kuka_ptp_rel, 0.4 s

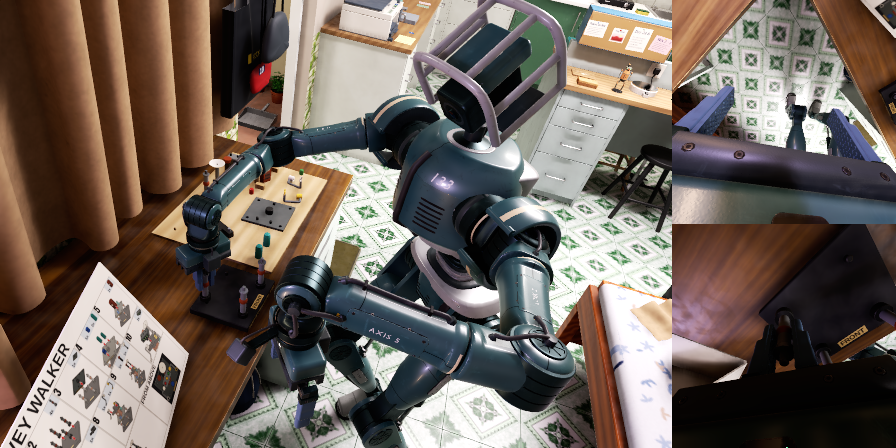R joints 72 21 -79 70 73 -89 116, 550 -118 88, 0 -1 -100, -93 -36 1, 18. L joints 106 53 -95 89 99 -98 36, 496 310 292, 0 0 -100, 0 -100 0, 110. Torso joints 373. Base. Camera 672 685 930, -37 -69 -62, -92 37 15

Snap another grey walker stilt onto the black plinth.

R: PTP_REL {A1 -0.09, A2 -0.33, A3 -0.02, A4 -0.38, A5 -0.11, A6 0.11, A7 0.22}
R: GRIP(0.5)
